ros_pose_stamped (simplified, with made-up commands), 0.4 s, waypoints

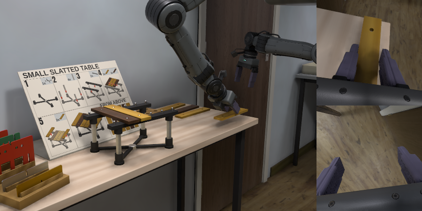R 395 -224 111, 14 8 -99, 96 -25 11, 94. L 232 78 58, 10 -78 -61, -99 -12 0, 38. Base. Camera -634 1214 415, 74 -63 -24, -65 -76 0
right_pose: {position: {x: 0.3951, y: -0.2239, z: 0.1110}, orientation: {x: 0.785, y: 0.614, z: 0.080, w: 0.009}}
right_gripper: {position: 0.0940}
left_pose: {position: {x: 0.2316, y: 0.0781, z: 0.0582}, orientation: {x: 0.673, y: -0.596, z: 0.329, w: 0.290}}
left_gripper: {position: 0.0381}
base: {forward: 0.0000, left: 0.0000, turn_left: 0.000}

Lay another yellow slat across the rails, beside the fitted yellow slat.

right_pose: {position: {x: 0.3948, y: -0.2231, z: 0.1107}, orientation: {x: 0.785, y: 0.614, z: 0.080, w: 0.009}}
left_pose: {position: {x: 0.2404, y: 0.2105, z: 0.1534}, orientation: {x: 0.791, y: -0.424, z: 0.389, w: 0.208}}
left_gripper: {position: 0.0281}
